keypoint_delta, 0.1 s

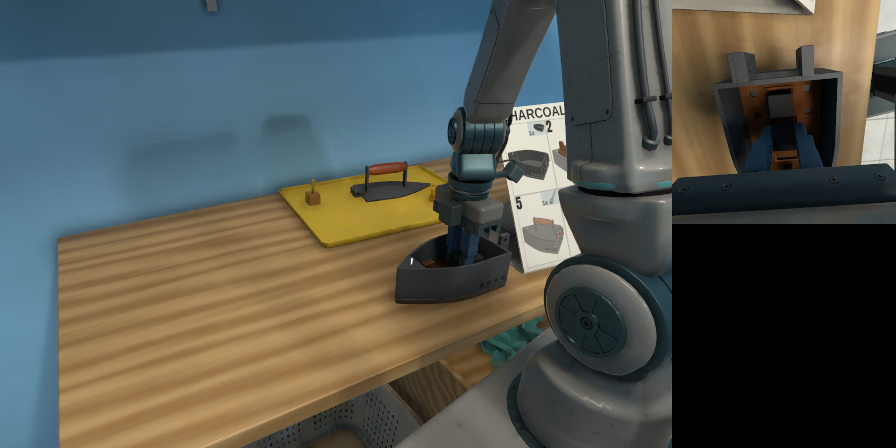R 212 419 678, 0 100 -1, 47 -1 -88, 24. Base. Camera 467, 0 46 89, 100 0 0

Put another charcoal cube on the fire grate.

R500505500511500479489500521 B500500500
